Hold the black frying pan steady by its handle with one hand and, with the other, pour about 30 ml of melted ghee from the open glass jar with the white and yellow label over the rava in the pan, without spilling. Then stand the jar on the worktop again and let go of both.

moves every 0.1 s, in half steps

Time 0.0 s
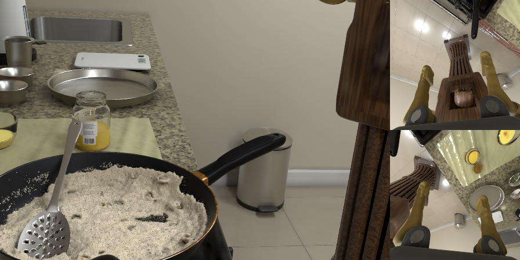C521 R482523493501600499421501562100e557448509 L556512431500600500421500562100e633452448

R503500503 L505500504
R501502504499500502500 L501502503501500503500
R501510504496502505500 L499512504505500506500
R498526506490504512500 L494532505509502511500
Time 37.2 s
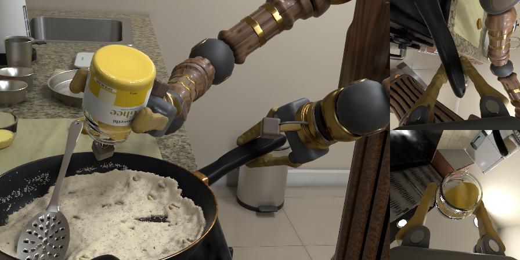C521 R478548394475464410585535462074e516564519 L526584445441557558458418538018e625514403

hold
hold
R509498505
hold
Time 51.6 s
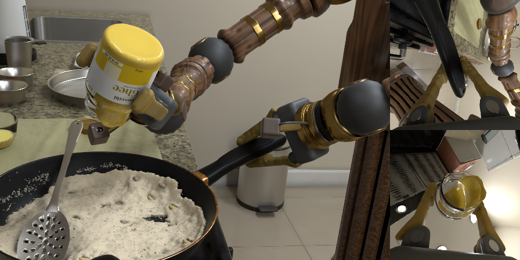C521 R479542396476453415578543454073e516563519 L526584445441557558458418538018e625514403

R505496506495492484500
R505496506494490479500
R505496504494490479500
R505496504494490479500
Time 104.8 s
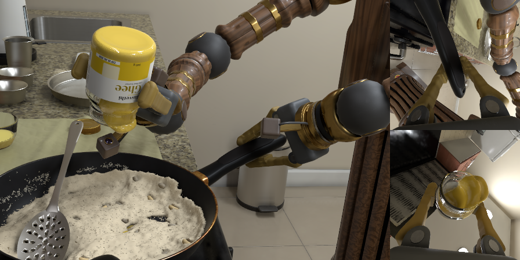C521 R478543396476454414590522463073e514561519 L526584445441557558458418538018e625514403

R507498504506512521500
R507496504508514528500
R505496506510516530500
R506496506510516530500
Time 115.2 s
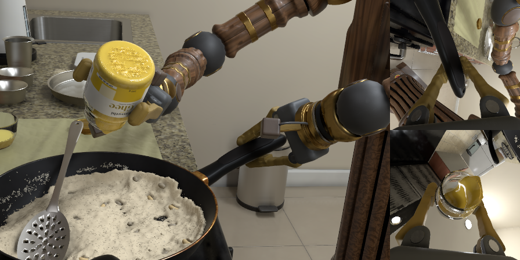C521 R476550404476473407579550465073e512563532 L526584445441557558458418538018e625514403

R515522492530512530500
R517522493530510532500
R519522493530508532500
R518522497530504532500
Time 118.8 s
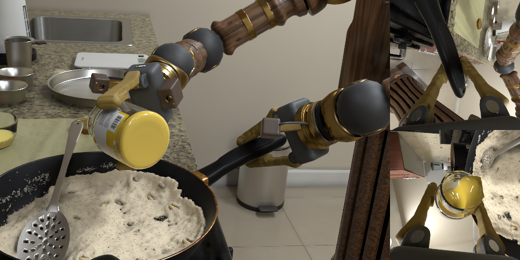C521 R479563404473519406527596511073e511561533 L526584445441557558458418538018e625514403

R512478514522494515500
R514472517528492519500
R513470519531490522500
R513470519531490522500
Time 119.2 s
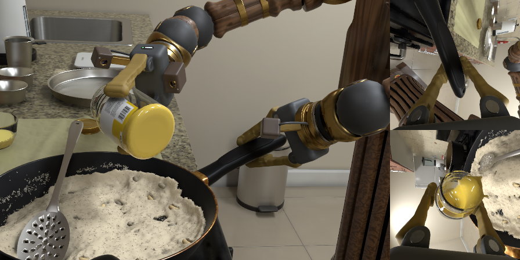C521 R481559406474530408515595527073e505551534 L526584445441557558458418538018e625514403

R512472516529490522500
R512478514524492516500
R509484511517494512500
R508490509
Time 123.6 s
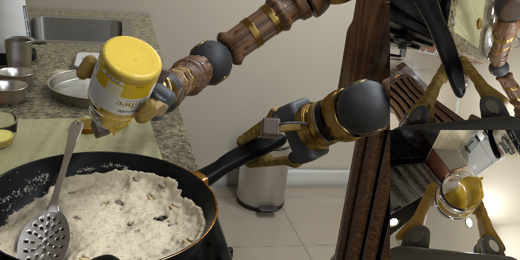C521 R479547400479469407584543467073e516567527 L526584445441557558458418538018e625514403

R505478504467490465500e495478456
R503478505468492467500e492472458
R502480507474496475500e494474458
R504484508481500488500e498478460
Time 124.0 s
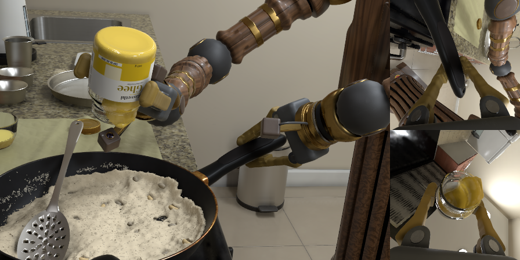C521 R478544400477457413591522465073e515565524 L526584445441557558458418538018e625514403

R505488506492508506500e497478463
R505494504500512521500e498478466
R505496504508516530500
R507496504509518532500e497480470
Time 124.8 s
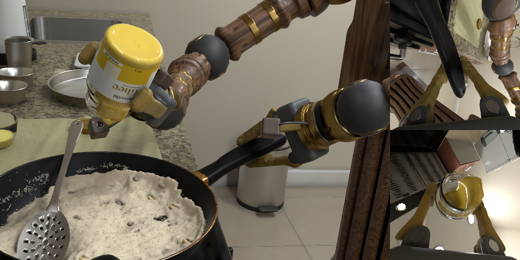C521 R478543401476454414574548453073e514563524 L526584445441557558458418538018e625514403

R507496504499498496500
R507496504495490482500
R506496506492486470500
R505496506491484468500
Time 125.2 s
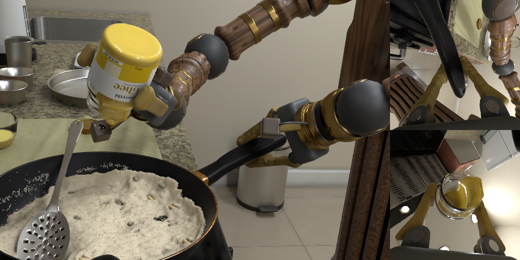C521 R478543401476454414581539456073e514563524 L526584445441557558458418538018e625514403

R505496506490482465500
R505496504490482465500
R505496504492486472500
R505498504495490482500
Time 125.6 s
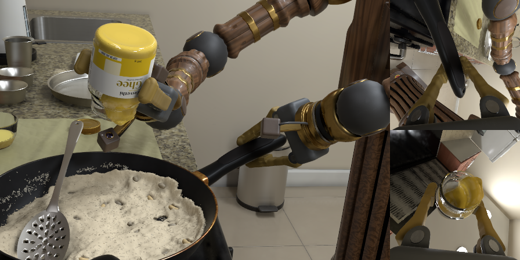C521 R478543400476454414590522463073e513561524 L526584445441557558458418538018e625514403

R505498506499500497500
R505496506504508514500
R507496504507514525500
R507496504510518530500
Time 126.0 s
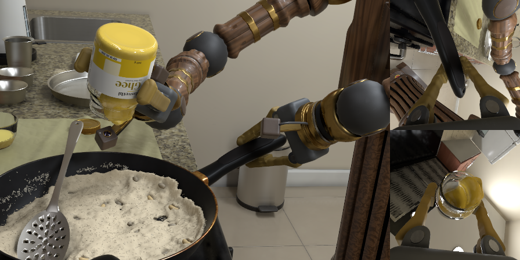C521 R478543401476454414587530460073e513562524 L526584445441557558458418538018e625514403

R507498504509518532500
R507498504509518532500
R505496504508516530500
R505496504506512521500
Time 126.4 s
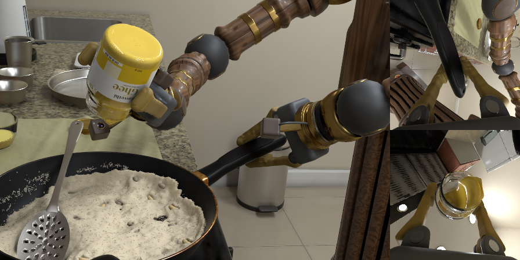C521 R478543401476454414575547454073e514563524 L526584445441557558458418538018e625514403

R507496504501504504500
R506496506497494489500
R506496506493488475500
R505496506491484468500
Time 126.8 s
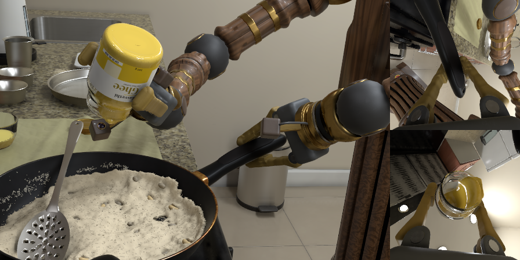C521 R478543401476454414579542455073e514563524 L526584445441557558458418538018e625514403

R505498504490482465500
R505496504490482465500
R505496506490484470500
R505496506493488475500
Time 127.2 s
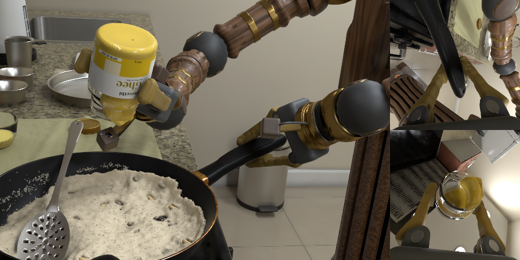C521 R478543401476454414590523462073e513561524 L526584445441557558458418538018e625514403

R505498506497496491500
R505496504502504507500
R507496504506510521500
R507496504508516528500
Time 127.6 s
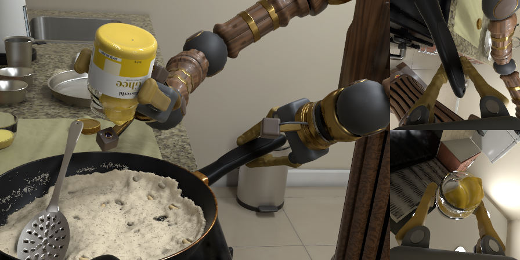C521 R478543401476454414588527461073e513561524 L526584445441557558458418538018e625514403

R507498504509518532500
R505498504509518532500
R505496504510518530500
R505496506507514525500
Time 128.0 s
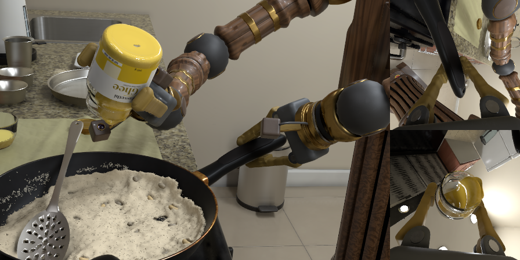C521 R478543401476454414577545454073e513562524 L526584445441557558458418538018e625514403

R507496504503508511500
R507498504499498497500
R507496504495490482500
R505496506492486472500
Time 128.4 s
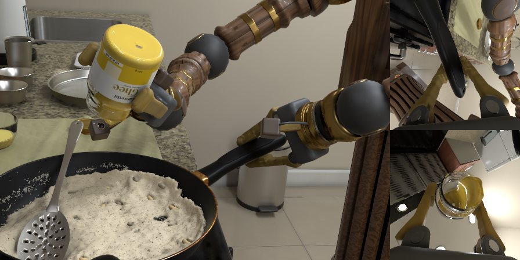C521 R478543401476454414578544455073e514563524 L526584445441557558458418538018e625514403

R505496506491484468500
R505496506490482465500
R505496504490482465500
R505496504491482468500
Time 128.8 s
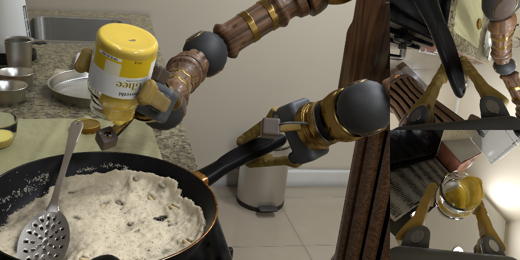C521 R478543401476454414589525462073e513561524 L526584445441557558458418538018e625514403

R505496504493486475500
R505496506495492482500
R506496506497496489500
hold
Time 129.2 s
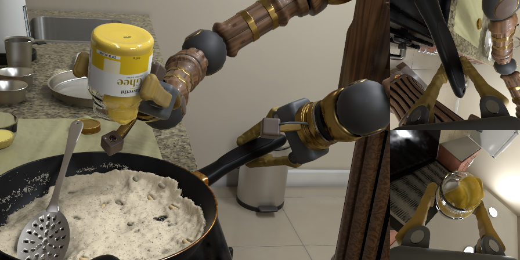C521 R478543401476454414593515466073e512561524 L526584445441557558458418538018e625514403

R507498504
hold
hold
hold
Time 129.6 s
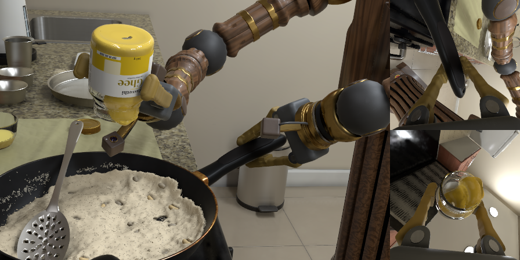C521 R478543401476454414593514466073e512561524 L526584445441557558458418538018e625514403

hold
hold
hold
hold
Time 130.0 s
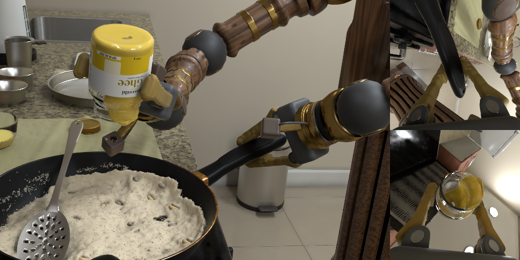C521 R478543401476454414593514466073e512561524 L526584445441557558458418538018e625514403

hold
hold
hold
hold
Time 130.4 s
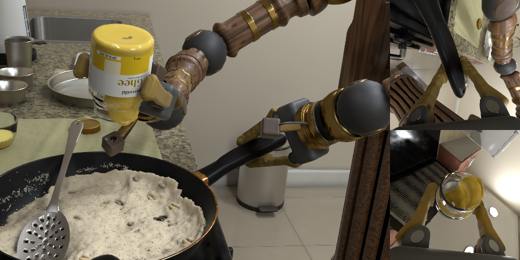C521 R478543401476454414593514466073e512561524 L526584445441557558458418538018e625514403

hold
hold
hold
hold
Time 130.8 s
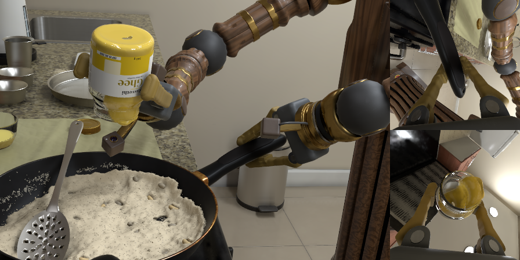C521 R478543401476454414593514466073e512561524 L526584445441557558458418538018e625514403

hold
hold
hold
hold
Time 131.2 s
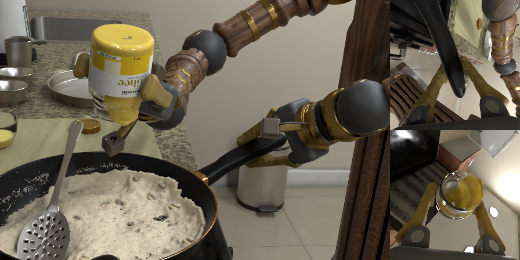C521 R478543401476454414593514466073e512561524 L526584445441557558458418538018e625514403

R505500504503502503500
R505504504508502507500
R504510501516506515500
R504516499523508522500
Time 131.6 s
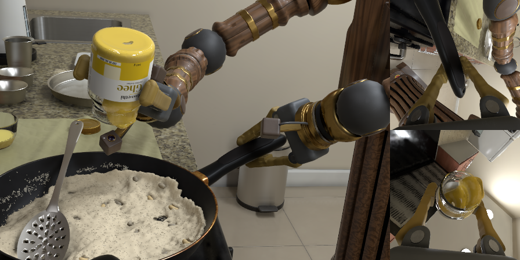C521 R478544400477458412591522465073e512560525 L526584445441557558458418538018e625514403

R505520497527512529500
R506524495530512532500
R508526496532514533500
R508526496532514533500
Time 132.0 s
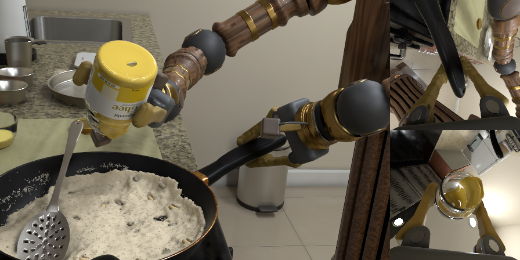C521 R478549399477469408582544465073e512561526 L526584445441557558458418538018e625514403

R509526497532512531500
R511522497532512533500
R513520498532510533500
R515518498531510535500
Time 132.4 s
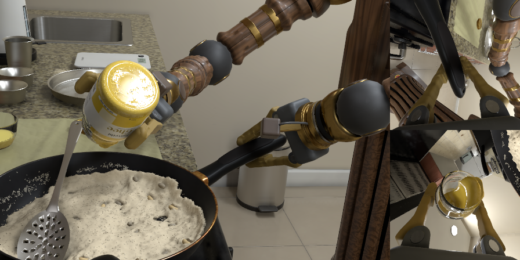C521 R478554398476482405569566470073e516566525 L526584445441557558458418538018e625514403

R516516501531506535500
R516512503531504537500
R515508507529502536500e481472486
R514508509531500537500e469458492
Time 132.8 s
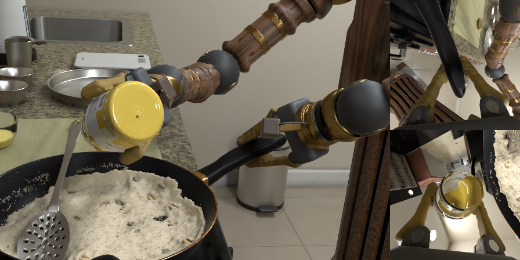C521 R478557398475494403553583481073e520571524 L526584445441557558458418538018e625514403

R509506511531500537500e459446496
R512514508532498537500e460442494
R510514507531498537500e461438492
R510514509531498537500e461436490
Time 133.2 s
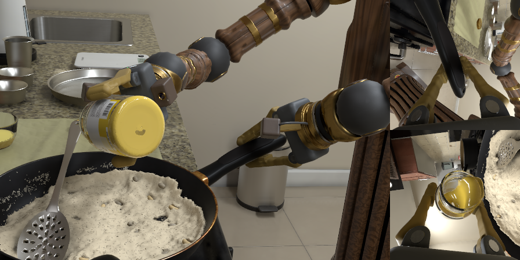C521 R478559399475507403533594498073e515565527 L526584445441557558458418538018e625514403

R509512511531498537500e462436488
R509510511530498539500e465438485
R507508511530494539500e468436482
R507504513528492538500
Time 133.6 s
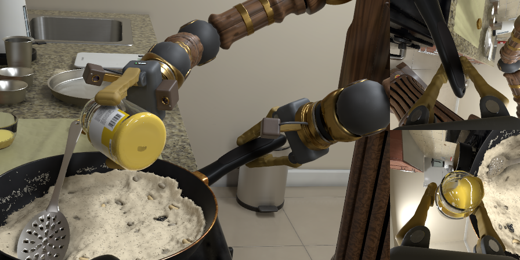C521 R478561400474517405511598515073e509557529 L526584445441557558458418538018e625514403

R506500514529488536500
R508498515529488536500
R507496517528486538500
R508498515528486538500
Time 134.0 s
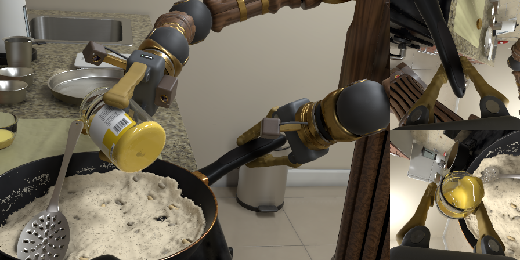C521 R478561402475527407488594531073e504546531 L526584445441557558458418538018e625514403

R508498515526486537500
R505498516527486535500
R505498516527486535500e492450470
R505498516525488533500e494454465
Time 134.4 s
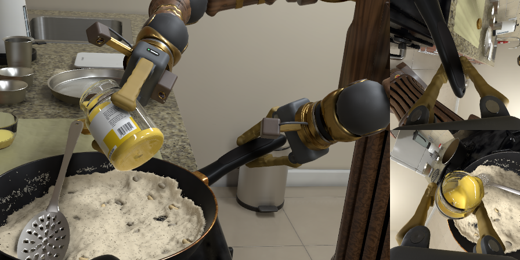C521 R478561404476536410465584543073e501537532 L526584445441557558458418538018e625514403

R507498513521490527500e498466466
R508498509515492519500
hold
R506498506505498506500
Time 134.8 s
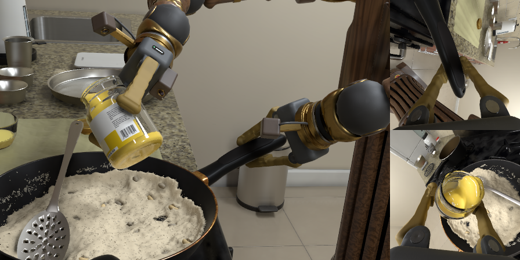C521 R478561404475541412455575548073e500532532 L526584445441557558458418538018e625514403

hold
hold
R507500504
hold
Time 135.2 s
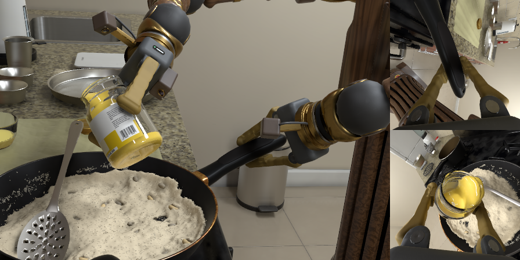C521 R478560405475541412454574548073e500531532 L526584445441557558458418538018e625514403

hold
hold
R508500502
hold
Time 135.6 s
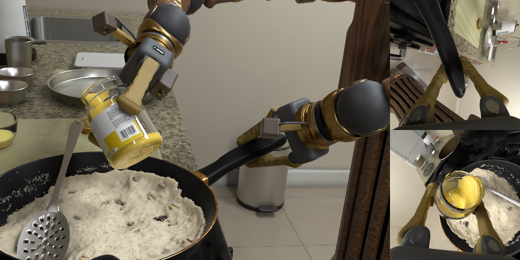C521 R478561405475541412454575548073e500531532 L526584445441557558458418538018e625514403

hold
hold
R507500504
hold
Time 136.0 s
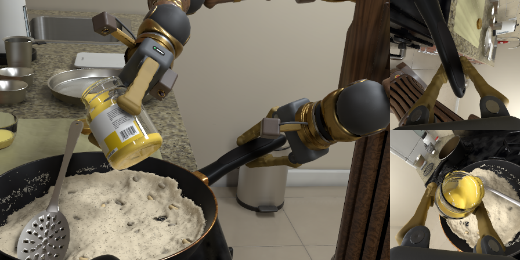C521 R478561404475541412454575548073e500532531 L526584445441557558458418538018e625514403

hold
hold
hold
hold
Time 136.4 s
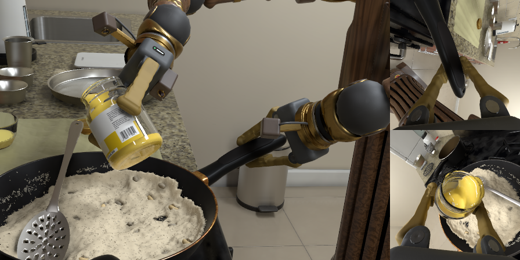C521 R478561404475541412454575548073e500532531 L526584445441557558458418538018e625514403

hold
hold
hold
hold
